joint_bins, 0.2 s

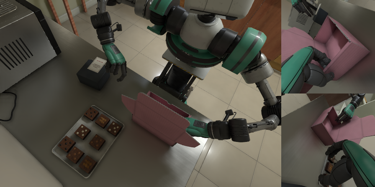R joints 96 84 -74 127 112 -60 -57, 432 -204 1028, 42 0 -91, 0 100 0, 55, tips 15 12 125, 24 82 126, 6 82 125, -10 40 66, -21 39 59. L joints 38 62 -21 119 96 -69 -57, 462 178 963, 35 -10 -93, -1 99 -11, 9, tips 15 -35 124, 24 -59 125, 6 -59 125, -9 -40 59, -22 -40 53. Torso joints 224. Base. Camera 731 106 1586, -45 -24 -86, -58 81 8

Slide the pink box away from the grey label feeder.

128 128 128 128 128 128 128 148 128 128 128 128 128 128 128 128 128 128 128 128 128 128 128 127 129 129 128 129 128 127 33 128 130 128 128 125 128 128 125 128 128 128 128 128 128 128 128 128 128 128
